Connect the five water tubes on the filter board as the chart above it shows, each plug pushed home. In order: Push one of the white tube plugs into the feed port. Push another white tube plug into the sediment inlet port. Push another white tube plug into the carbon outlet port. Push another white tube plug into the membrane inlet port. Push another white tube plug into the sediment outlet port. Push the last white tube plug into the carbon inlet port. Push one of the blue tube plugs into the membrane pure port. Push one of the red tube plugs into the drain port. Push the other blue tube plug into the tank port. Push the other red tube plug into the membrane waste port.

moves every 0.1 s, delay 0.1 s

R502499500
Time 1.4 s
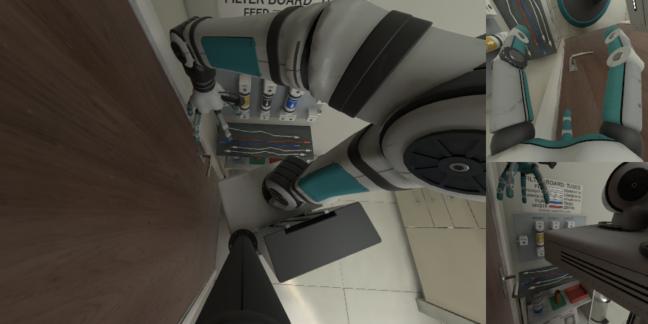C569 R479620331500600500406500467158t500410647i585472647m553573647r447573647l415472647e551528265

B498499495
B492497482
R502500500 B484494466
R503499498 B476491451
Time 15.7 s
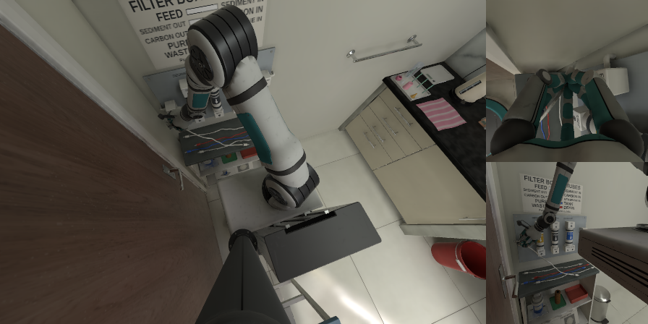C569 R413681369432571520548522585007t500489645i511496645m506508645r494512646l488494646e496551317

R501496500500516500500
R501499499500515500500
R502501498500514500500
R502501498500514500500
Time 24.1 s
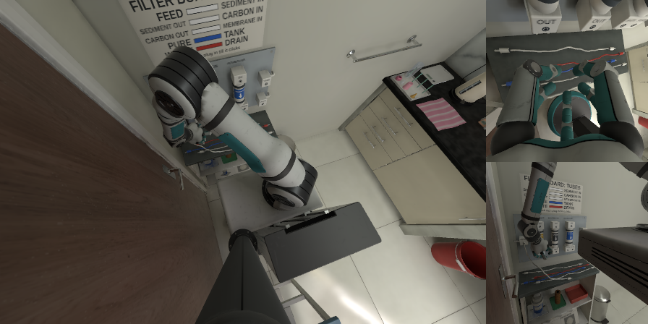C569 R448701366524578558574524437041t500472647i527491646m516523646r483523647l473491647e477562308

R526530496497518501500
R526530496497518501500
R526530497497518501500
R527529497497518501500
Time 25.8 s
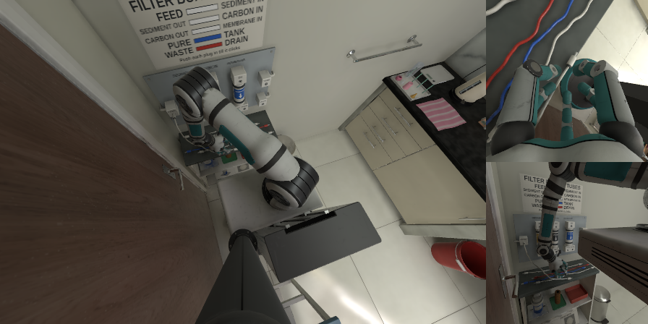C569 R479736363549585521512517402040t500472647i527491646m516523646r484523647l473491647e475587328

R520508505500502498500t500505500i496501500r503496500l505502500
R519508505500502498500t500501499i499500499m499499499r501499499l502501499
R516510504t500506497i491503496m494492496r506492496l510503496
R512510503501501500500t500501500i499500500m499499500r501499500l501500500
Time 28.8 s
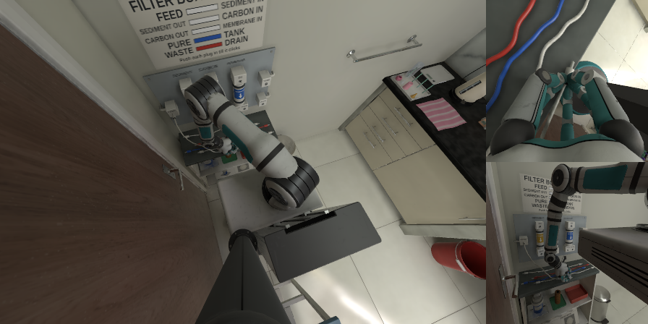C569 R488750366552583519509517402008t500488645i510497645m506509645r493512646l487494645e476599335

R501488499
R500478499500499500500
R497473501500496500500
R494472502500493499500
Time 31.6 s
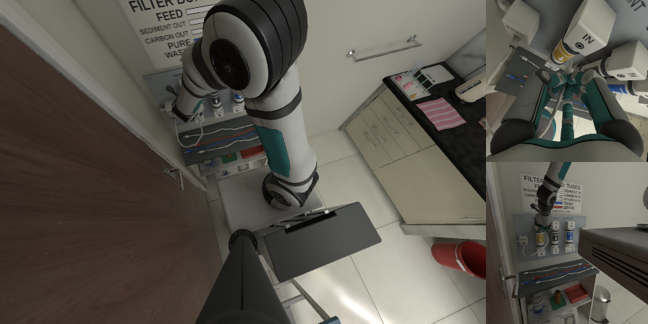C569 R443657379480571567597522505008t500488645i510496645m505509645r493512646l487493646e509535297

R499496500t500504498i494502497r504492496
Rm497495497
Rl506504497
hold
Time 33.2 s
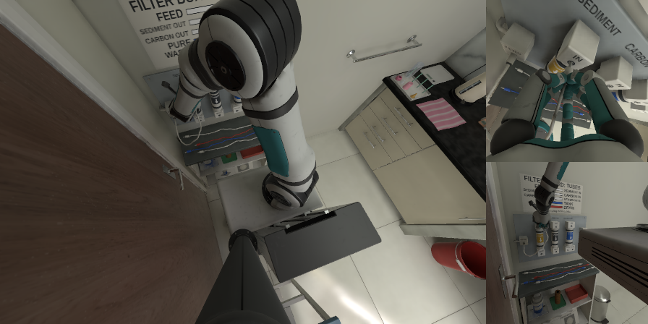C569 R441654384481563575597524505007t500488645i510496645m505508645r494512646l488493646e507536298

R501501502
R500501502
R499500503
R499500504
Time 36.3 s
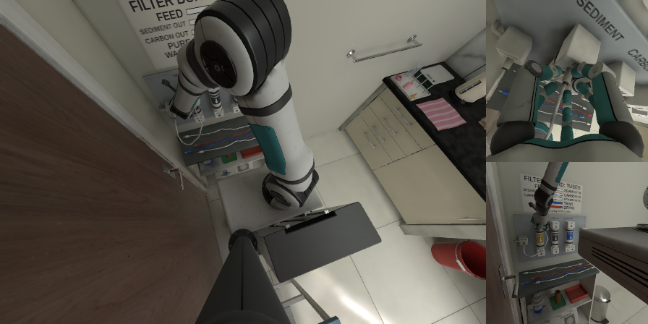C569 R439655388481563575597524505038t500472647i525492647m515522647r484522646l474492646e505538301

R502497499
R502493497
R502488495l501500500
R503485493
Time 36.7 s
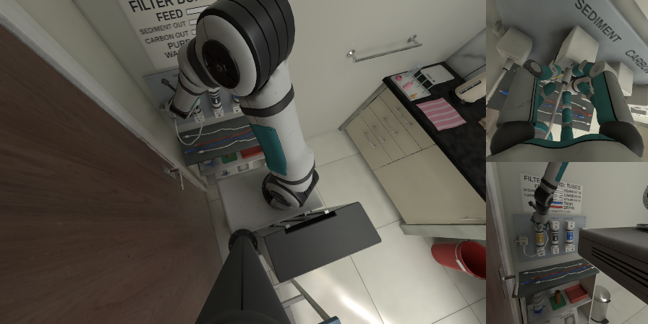C569 R439654387480563575597524505041t500471647i527491647m517523647r483523646l472491646e506538300

R504484491
R506484487
R509482486
R519482493501498500500
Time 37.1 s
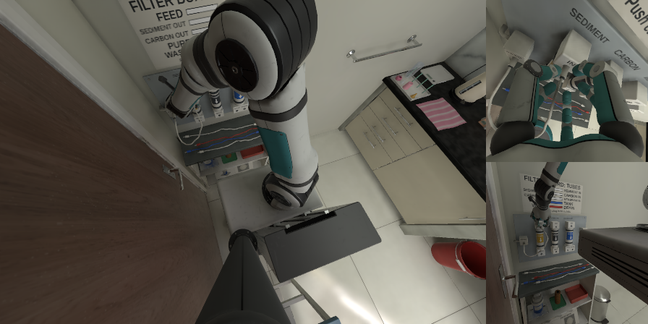C569 R441647383480563575597524505041t500471647i527491647m517523647r483523646l473491646e510534296

R529484504501495500500
R531495512501493500500
R528507515501492500500
R524515515501492499500
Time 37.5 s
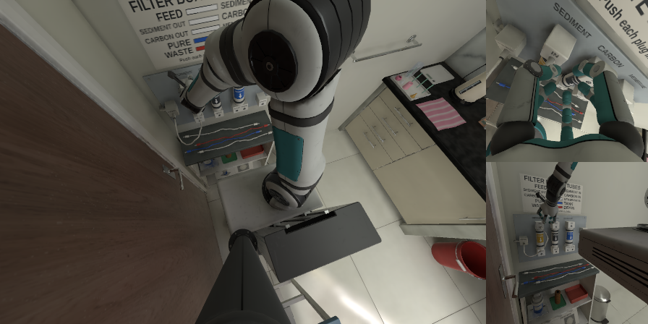C569 R452644386473562574596524515041t500471647i527491647m517523647r483523646l473491646e520531293

R518522510501492499500
R513528506500492500500
R511531504500492501500
R510536504501491501500
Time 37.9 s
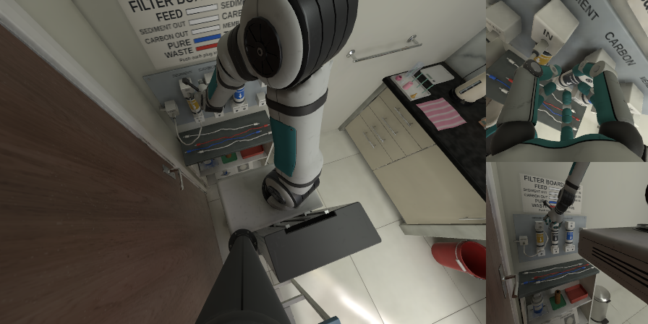C569 R458656390465562571594523526041t500471647i527491647m517523647r483523646l473491646e518533301

R509542502501490500500
R508548501500489500500
R507551501500489501500
R506553500500488501500
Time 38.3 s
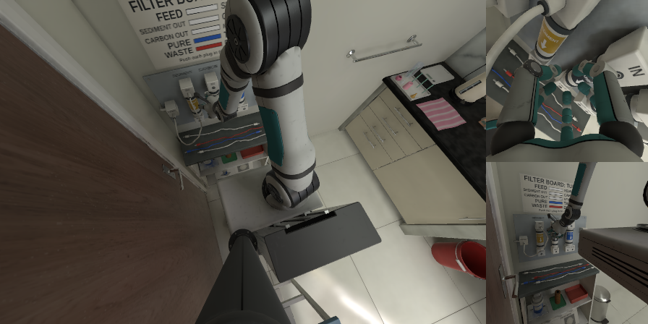C569 R461676391454561565588524540041t500471647i527491647m517523647r483523646l473491646e511543318

R504553499500487501500
R502553499500487501500
R499552498501487501500
R495551497501486501500
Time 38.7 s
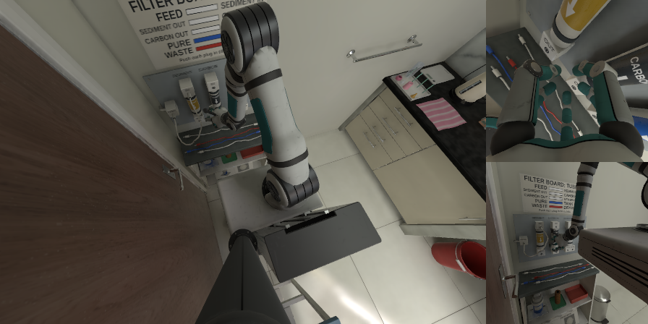C569 R461700390442560555579524557041t500471647i527491647m517523647r483523646l473491646e507562338

R491550496500486501500
R486547495500485500500
R480544494500485500500
R475539492500485501500
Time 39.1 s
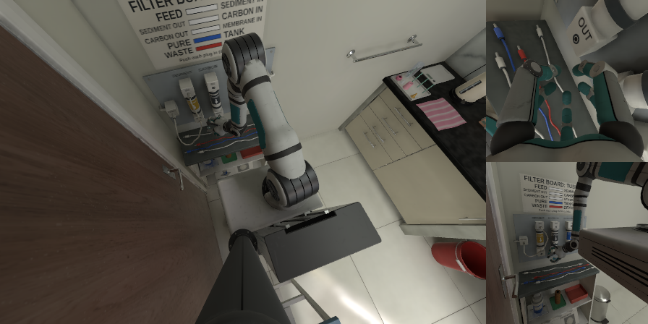C569 R454721388431560541564525572041t500471647i527491647m517523647r483523646l473491646e504583349

R470533491500485501500
R468529490500485501500
R467526490500486500500
R469524491500487500500
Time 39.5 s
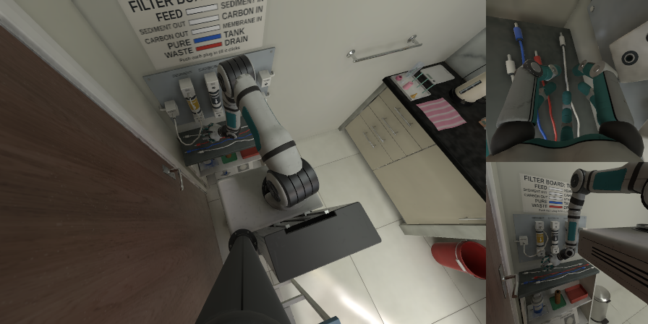C569 R441734384424559526549525584041t500471647i527491647m517523647r483523646l473491646e499595351

R472521492500489501500
R480515494500492501500
R489507497500495500500
R496502498
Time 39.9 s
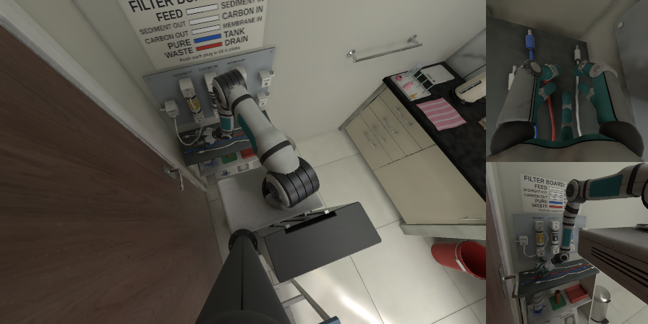C569 R430742380421559515535525590041t500471647i527491647m517523647r483523646l473491646e494606350

hold
hold
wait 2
R490500506501500501500t500503500i497501500m498498500r501499500l501501500
R480501512501500502500t500506500i495502500m497496500r503497500l504502500
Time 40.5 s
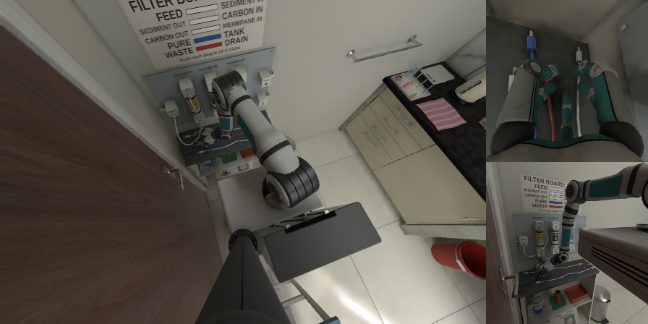C569 R430742380421559514535525590041t500471647i527491647m517523647r483523646l473491646e493607350

R476502514m497496500
R476502515501500502500r503496500l504501500
R477502514t500503499i496501498m497497498r502497499l503501499
R479501513t500500499i499500500m499499500r501498500l501500500
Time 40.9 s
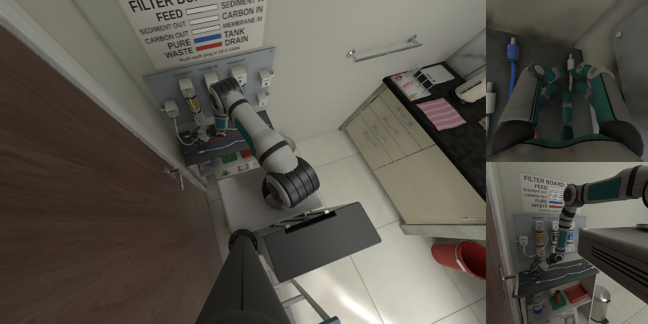C569 R418744387419557515534525591031t500477647i522493647m514519647r486520646l477493646e489614348

R482501511l501500500
R486502509
R491505506500500498500
R494507503499500495500t500500501
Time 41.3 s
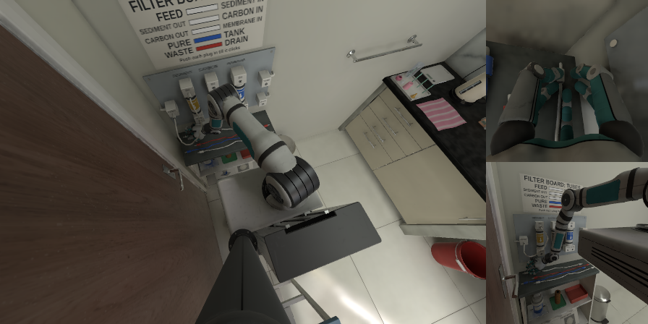C569 R411745391419556515534525591029t500477646i522493647m513518647r487519646l478493646e488617347

R497507500499500495500
R499505499499500495500
R500502495499500494500
R500499492499500492500
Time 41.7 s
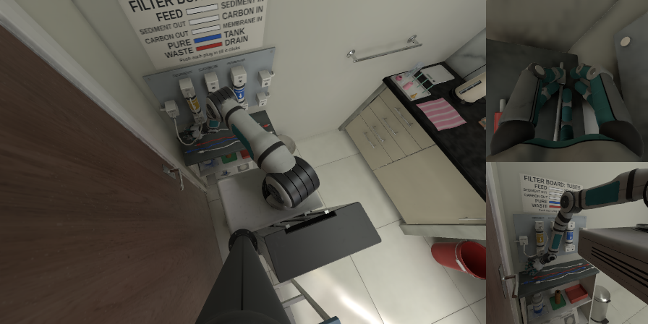C569 R409749392423562514536524590029t500477647i522493647m513518647r487518646l479493646e486619345

R501499490498500491500
R501498489498500491500
R502498489498500491500
R502498490499500491500
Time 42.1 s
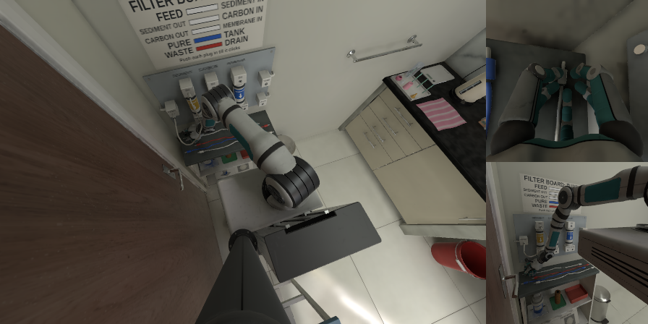C569 R409749387433573512539521590029t500477647i522493647m513518647r487518646l479493646e483613342

R501498494499500494500
hold
hold
hold
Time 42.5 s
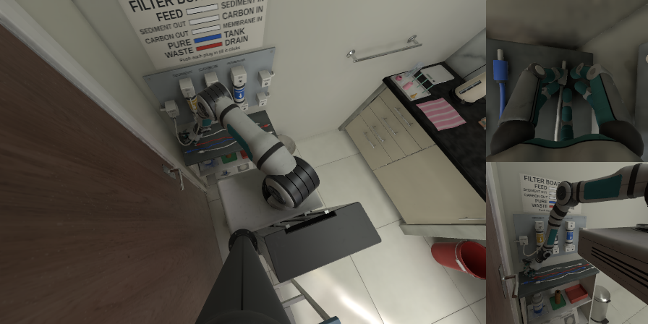C569 R410749386438578511540519589029t500477647i522493647m513518647r487518646l479493646e482611341

hold
hold
R501500499t500504500i496501500m498497500r502497501l502501501
R501501499t500508500i493502500m496494500r504495501l506502501
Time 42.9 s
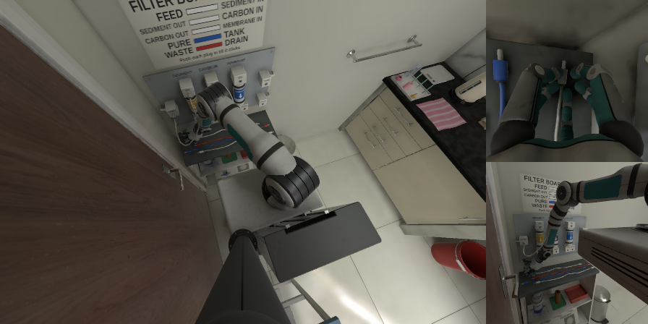C569 R409749386438578511540519589029t500477647i522493647m513518647r487518646l479493646e481611341

R501502498t500508500i492503500m494491500r506492500l509503500
R501502498t500506499m496495499r504494499l500501499
R501502498i496501499m498497499l500501499
R501501499t500507497i491503495m495493495r505491495l509504495
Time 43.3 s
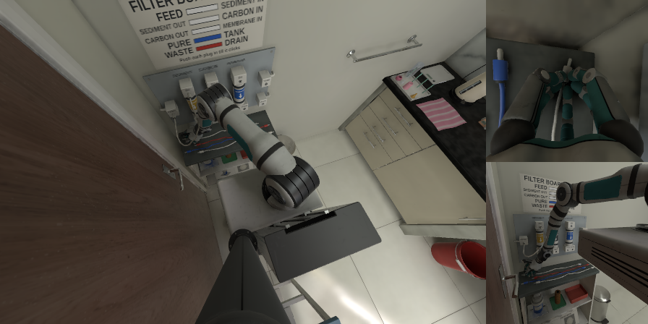C569 R409750385438578511540519589013t500485647i515495647m508511647r492513647l485494647e481612341

Rt500506497
hold
hold
R502499498
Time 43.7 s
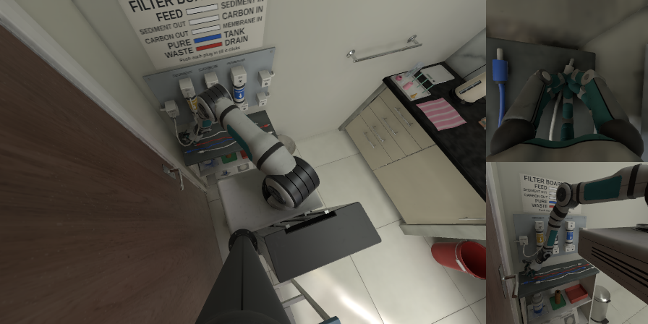C569 R409751385438578511540519590007t500489645i511496645m506509645r494512646l487495646e481612341

R503494494501500502500
R505489490501500504500r502493496
R506485489501500505500
R506486489501500505500t500497501i500500501m500501501r499498500l497500501
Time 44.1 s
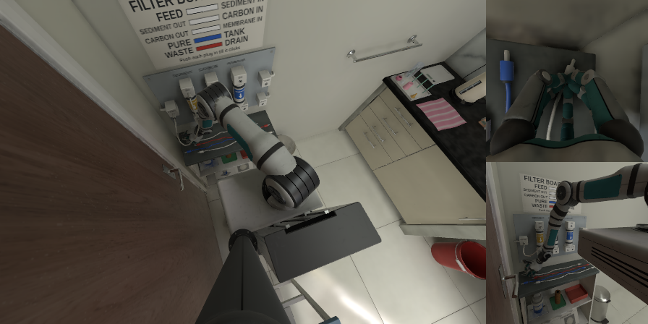C569 R411748382435575512539520590007t500489645i510496645m507508645r494511646l488495645e482608341

R503491493t500503498i495502497m497496497r503493496l505503497
R502496497t500503498m497496497
R501498499500500501500t500504498
Rr503493496
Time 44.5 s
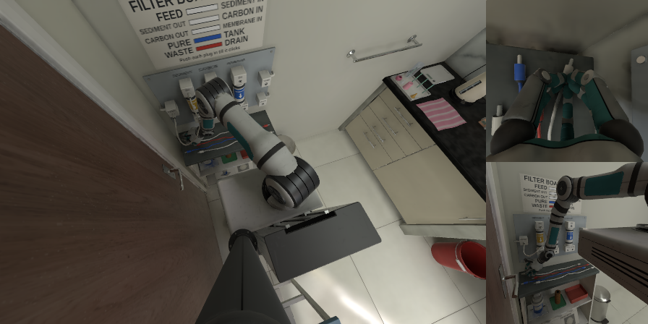C569 R412745380433573512539521590007t500489645i510496645m506508645r494511646l487494646e482606341

R501499500
hold
hold
hold
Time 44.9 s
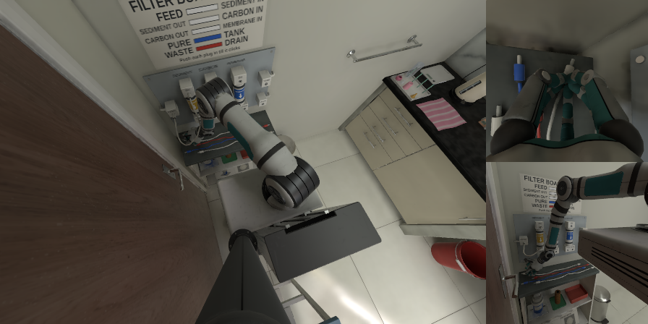C569 R411745380432572512539521590007t500489645i510496645m506508645r494511646l487494645e482606341

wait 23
R504497499500501500500
R516489500500507500500
R529480502500514501500
R536475503500517501500
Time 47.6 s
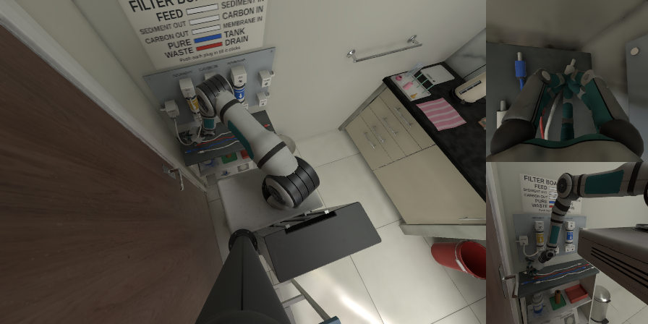C569 R418741381434572519548521585007t500489645i510496645m506508645r494511646l487494645e484600341

R536475503499518500500
R536476503499518500500
R535476503500518501500
R536476503500518501500
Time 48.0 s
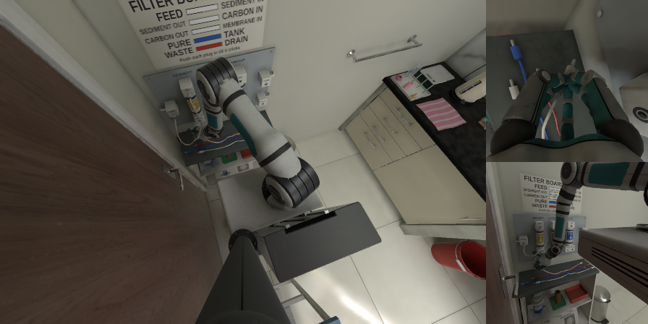C569 R431732383439572534566523571007t500489645i510497645m506508645r494511646l487494645e486590341

R535477503500518500500
R535478502500518500500
R535480501501518500500
R535482500501518500500
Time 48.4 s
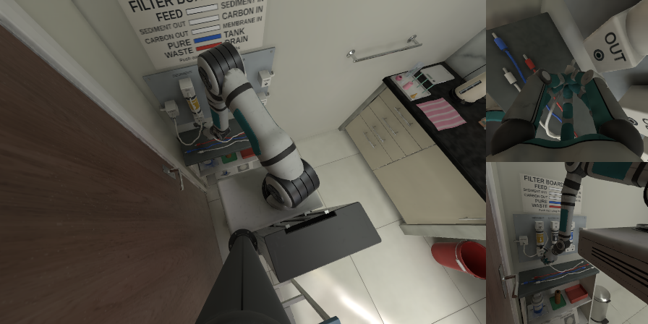C569 R447722385450572548583523551007t500489645i510497645m506508645r494511646l487494645e491578339

R535483500501518500500
R535483500501518499500
R534483500501517499500
R532484499501516500500
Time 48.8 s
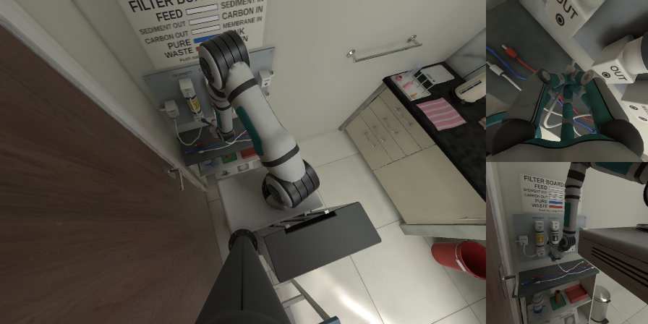C569 R462715386465571561593522528007t500489645i510497645m506508645r494511646l487494645e493570336

R528486499501515500500
R519490500501510499500
R510494500500505499500
hold
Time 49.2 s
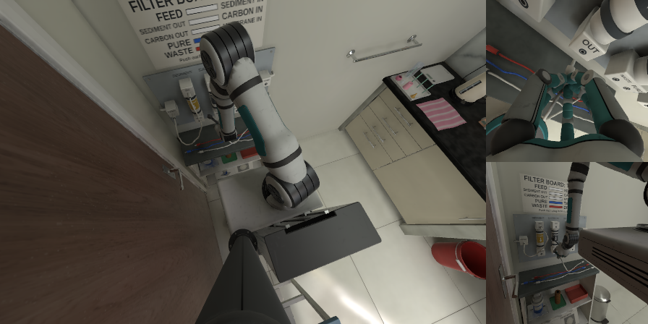C569 R472710386476571567597522511007t500489645i510497645m506508645r494511646l487494645e496565333

hold
R501499499501500500500
R501499499
hold
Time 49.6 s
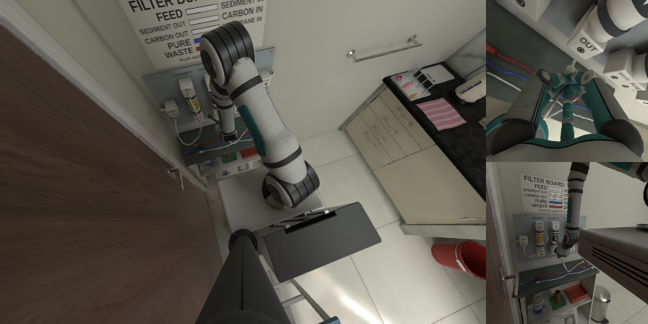C569 R473710386477571567597522510007t500489645i510497645m506508645r494511646l487494645e496564333

hold
R499498505499501500500
R498496509498503500500
R497495511498503499500
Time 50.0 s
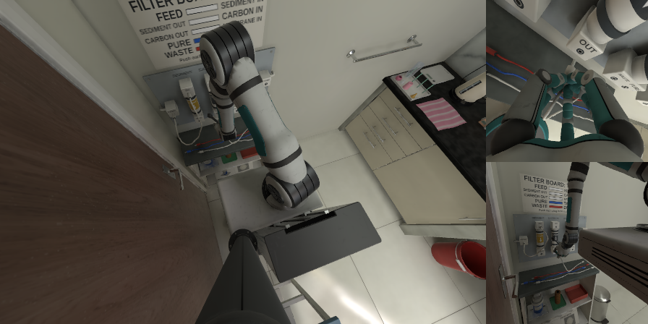C569 R472709388479572567597522508007t500489645i510496645m506508645r494511646l487494645e496564333

R497496510498502499500
R499499508
R501502506499501500500
R501503506
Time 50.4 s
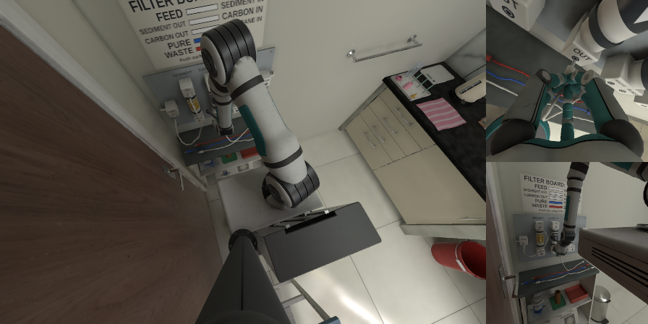C569 R471709392481573565598521506007t500489645i510496645m506508645r494511646l487494645e497564333

R501503505
R501502503
R501500502
R500499502502500501500
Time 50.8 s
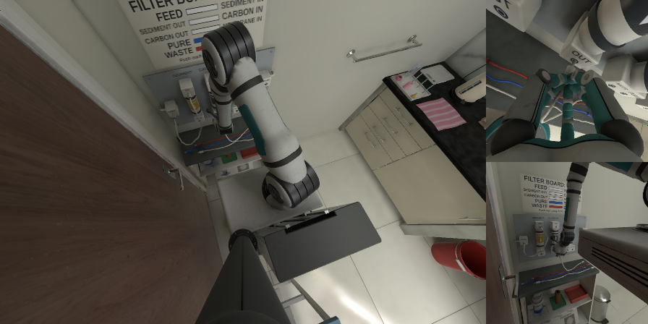C569 R470710394481573565598521505007t500489645i510496645m506508645r494511646l487494645e497565334

R499498503504500501500
R498498504504500501500
R498497505504500501500
R498497507504500502500
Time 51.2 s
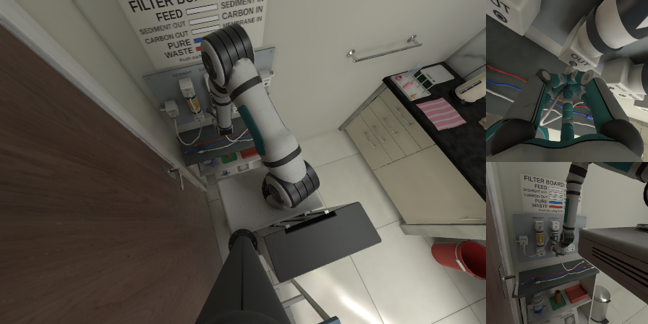C569 R470710395480570569597521506007t500489645i510497645m506508645r494511646l487495646e495567335

R498498508l506503497
R498498508503500501500
R497497510
R496496511503500501500
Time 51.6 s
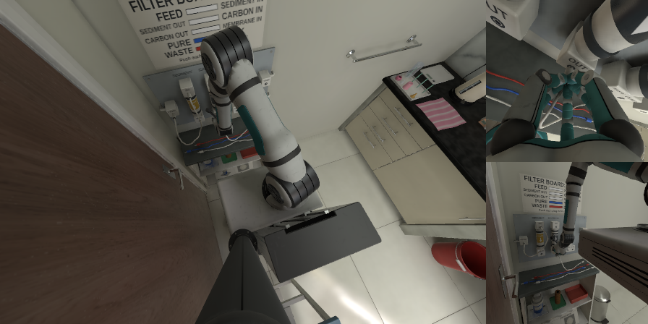C569 R469710397479568571597522507007t500489645i510497645m506509645r493512646l486496646e495568336

R496495513
R497496511
hold
R497496509m498496498
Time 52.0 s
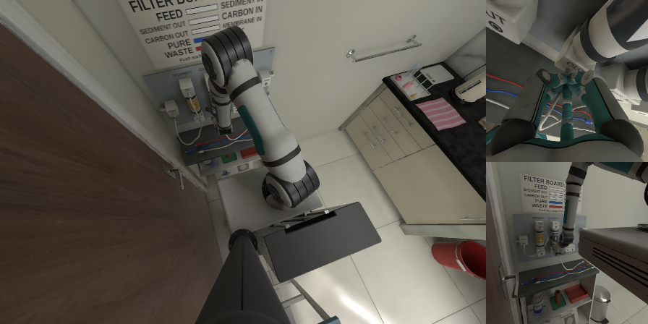C569 R468709399479567571597522507008t500489645i510497645m505509644r492512647l484496646e495568336

R498496508
R499497504
R501499499
R502501496501500501500
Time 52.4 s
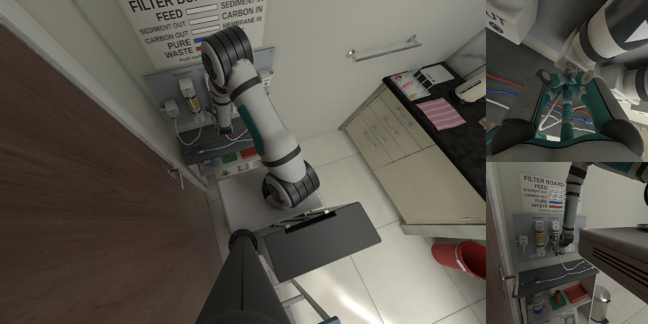C569 R469709398479567571597522507007t500489645i510497645m505509644r492513647l484496646e495568336

R502501495499500500500
R502500495
Rt500503498i494502497m497496497r503491495l507503496
Rt500504498i493502496m496495496r504490494l508503495
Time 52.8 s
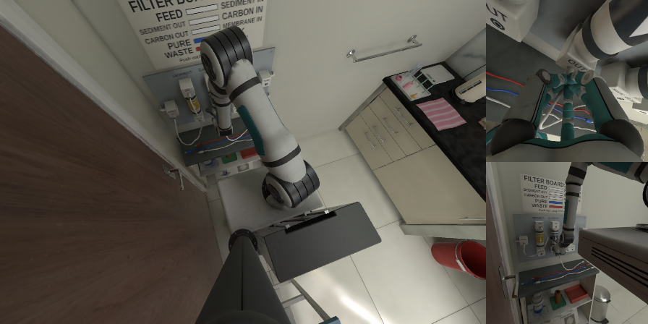C569 R469710396479567571597523507006t500489645i510497645m506508644r495512646l487495646e495568335

Rt500505498i492503496m495494496l509504495
Rt500505497i491503494m495493495r505489493l510504494
Rt500506497i490504494m494492495r506488493l511505494
Rt500507496i489504493m493491494r506487492l512505493
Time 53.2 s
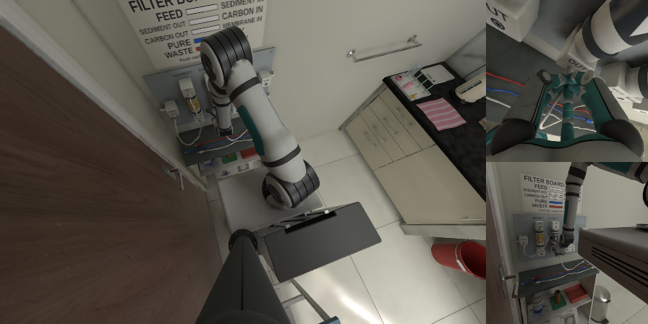C569 R469710396479567571597523507004t500490644i510497645m506507644r495511646l488495645e495568335

Rt500507496i488504492m493491493r507486491l513505492
R502499498t500507496m493491493
R501499500501500500500t500501498i494502496m497497496r503492494l506503495
R500499502502500501500t500490501i507498500m505508501r494504499l494499499
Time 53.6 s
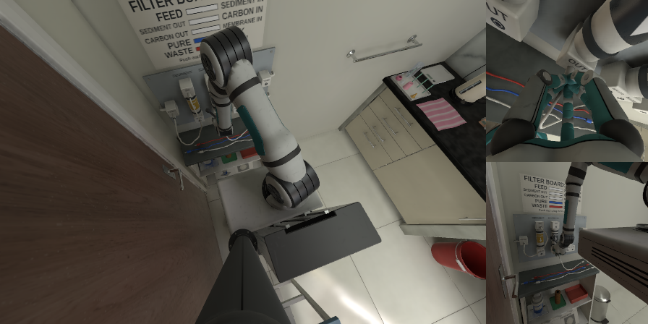C569 R469710397479567571597523507004t500490644i510496645m506507644r495510646l488495645e495568335

Rt500482502i516495502m511515503r489512501l486496501
Rt500483502i516495502m510515503r488512501l485496502
Rr488512501l488497502
Rr495505501l495499501
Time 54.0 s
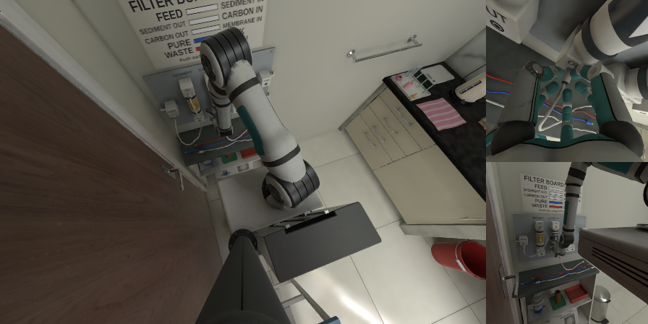C569 R469710397479566572597523507038t500472646i525492646m515521646r484522646l474491646e495569335

Rr499501500
R502498499
R502493498r501499500
R502487496
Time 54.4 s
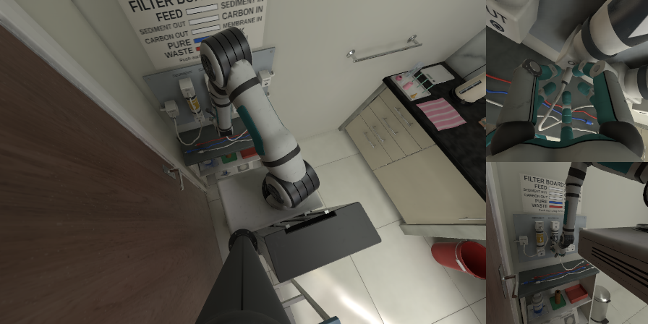C569 R469709397479566572597523507041t500471646i527491646m516523647r483523646l473491647e495568335

R503485493
R504484491
R505483488
R507482486500502501500
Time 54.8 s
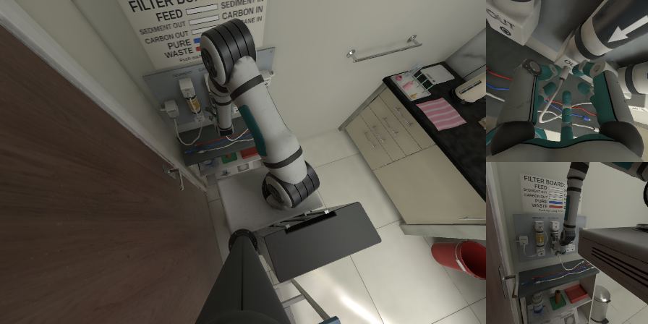C569 R470702393479566572597523507041t500471646i527491646m516523647r483523646l473491647e497561331

R511483488499508504500
R514485492498513506500
R515488497497516507500
R515492501498517508500
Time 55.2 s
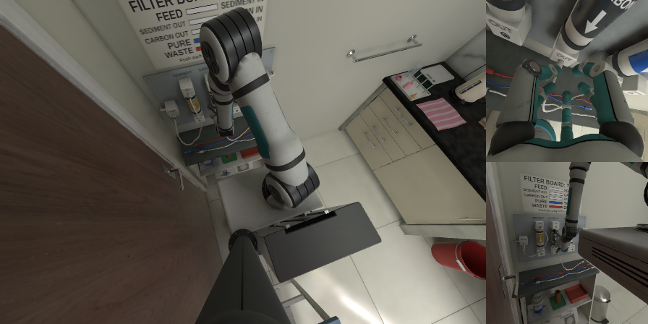C569 R475696390486567573595531490041t500471646i527491646m516523647r483523646l473491647e499555326

R515495503498517508500
R514497504498517508500
R514500504499518508500
R513503504499518508500
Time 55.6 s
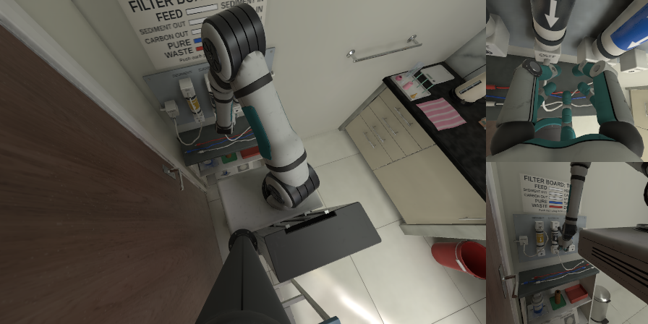C569 R481695392497568574584541466041t500471646i527491646m516523647r483523646l473491647e500554325

R513507504499517508500
R513510503500517508500
R513512503500517507500
R512513503500518507500
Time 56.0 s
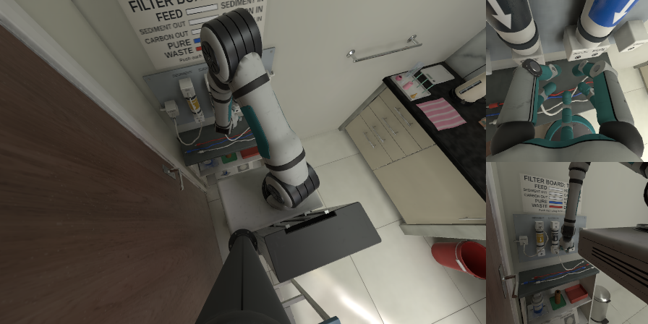C569 R486699394506568573570549448041t500471646i527491646m516523647r483523646l473491647e499557327

R512516503501518507500
R512518503501517507500
R512519503501517507500
R513519503501518507500
